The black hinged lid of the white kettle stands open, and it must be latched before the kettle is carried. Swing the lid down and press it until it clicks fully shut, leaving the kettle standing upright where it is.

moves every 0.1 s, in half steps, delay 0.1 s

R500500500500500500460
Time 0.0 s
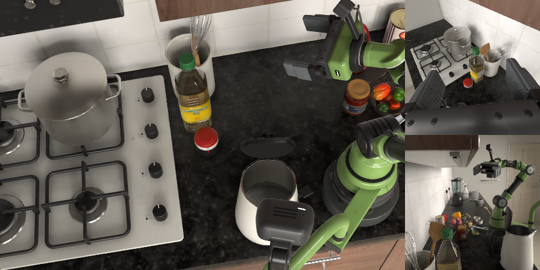C559 R526704421414526543542488590094

R495514495497496492460
R489534486495490481460
R482558477490482465460
R477570471489478455460
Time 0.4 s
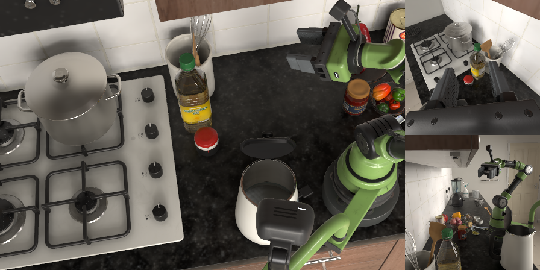C559 R525707420414532540538488592038

R474578468488476449473
R474586466482478442500
R473592462477482437500
R473598462471490434500
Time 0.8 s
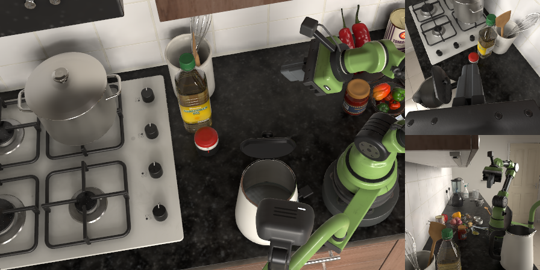C559 R521720415423559525522487597000

R475598460469498434500
R478594463469506438500
R480584465473510446500
R483570472478512455500
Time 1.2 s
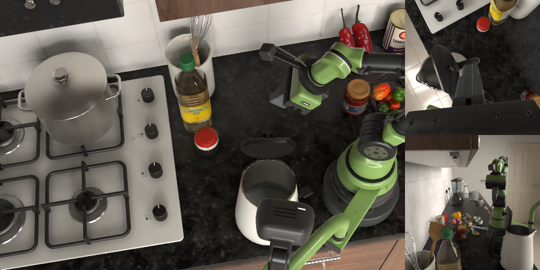C559 R517735409449585512518497598000

R486556478484510466500
R492534487490506479500
hold
hold
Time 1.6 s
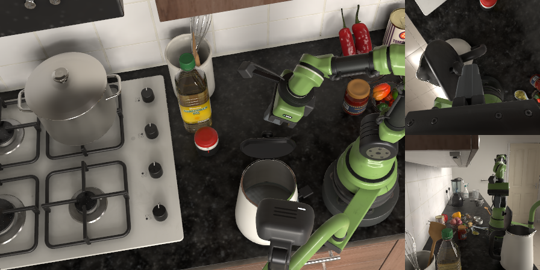C559 R515744406467594506523501597000

hold
R499500496
R499500482500492500500
R498500466500482500500
R498500450500472502500
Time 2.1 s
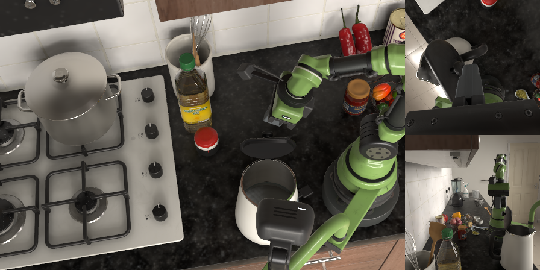C559 R515744405467594506522502598000

R498500440500466502500
R499502431500464502500
R498504427500460502500
R497510423500458502500
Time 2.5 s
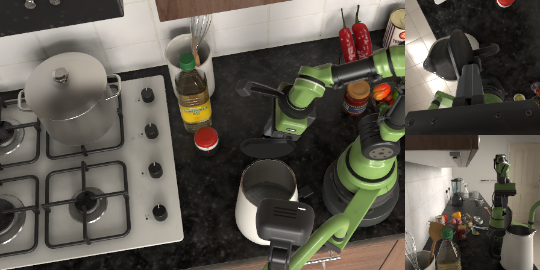C559 R514744396466594501506501600000

R495522422500454502500
R494540430502456502500
R494558442503460504500
R496568462505468503500
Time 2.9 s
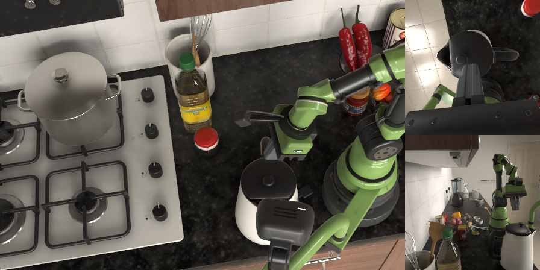C559 R514747384465594493482500598000

R498568478503476504500
R498558490502484502500
R499546496
R500534498
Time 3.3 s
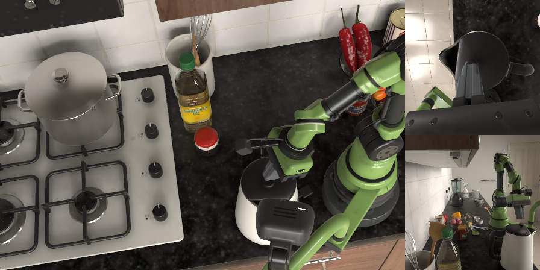C559 R513758379465593490467497594000

R500526500
R500518500
hold
hold
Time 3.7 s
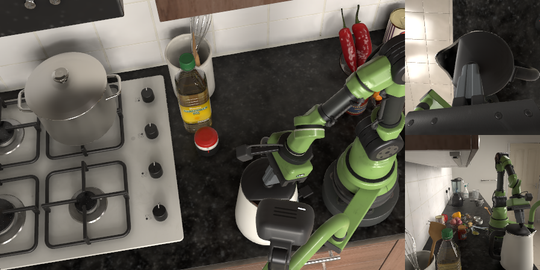C559 R513761379465593490465497594000

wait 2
R500484500502500498540
R500454500502500498540
R500410500502498500540
R500382500500498500540
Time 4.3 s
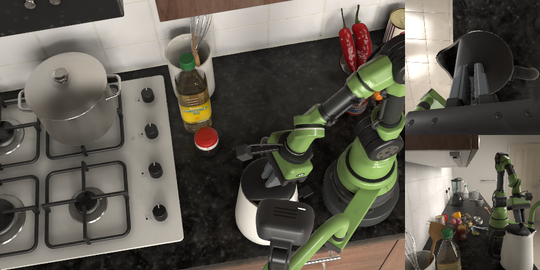C559 R513760379465593490465497594021

R500374500500498502540
R500386500500498500534
R502420500
R502456500500500500500
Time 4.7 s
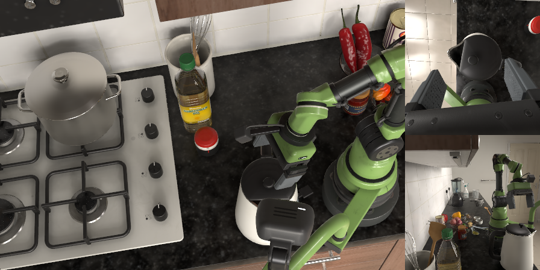C559 R513741379465593490464497593094

hold
R500496500
hold
hold
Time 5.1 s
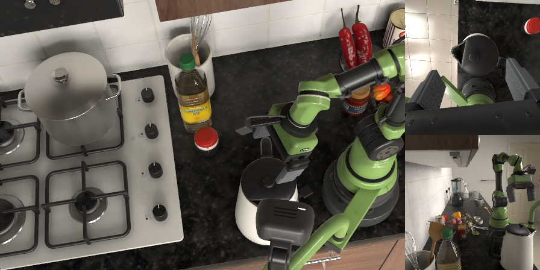C559 R513736379465593490464497593094

hold
hold
hold
hold
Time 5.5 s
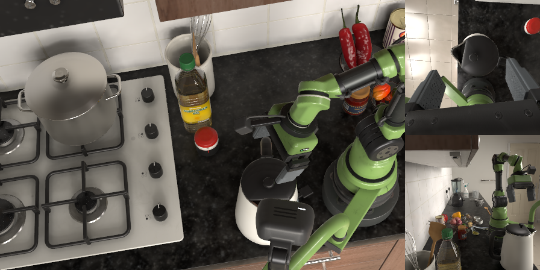C559 R513736379465593490464497593094

hold
hold
hold
hold
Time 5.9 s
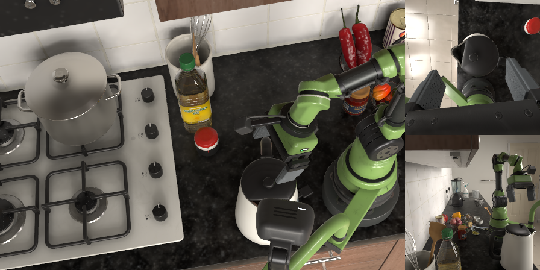C559 R513736379465593490464497593094

done
